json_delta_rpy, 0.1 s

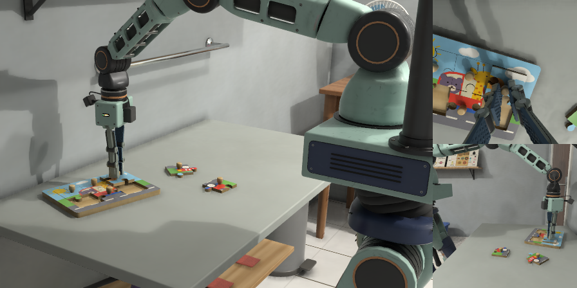R 678 -22 796, 0 -1 -100, 27 -96 1, 14. Base. Camera -263 1051 1303, 49 -82 -30, -85 -52 3

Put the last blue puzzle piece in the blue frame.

{"arm": {"position": {"x": -0.1, "y": 0.0, "z": -3.0}, "grip": 0.06}}
